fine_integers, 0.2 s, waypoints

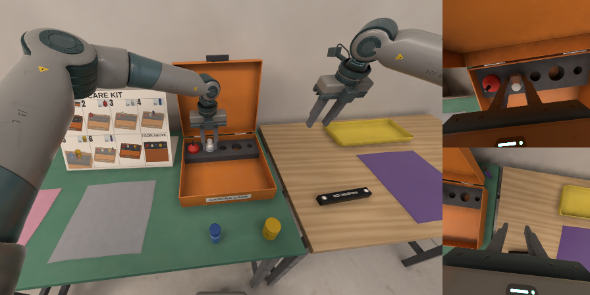R 627 -328 209, 20 2 -98, 10 -99 0, 47. L 675 46 52, 0 0 -100, 10 -99 0, 35. Base. Head 0 44. Camera 138 -2 561, 72 0 -69, 0 -100 0
62742,-32796,20906,-31142,-1575,-3109,4661,67502,4578,5215,-31358,-1610,-49,3460,0,0,0,-8,7603

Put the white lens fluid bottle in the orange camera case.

62766,-32804,20882,-31142,-1573,-3104,4661,67513,4588,5116,-31355,-1603,-16,4960,7,-4,-3,-28,7576
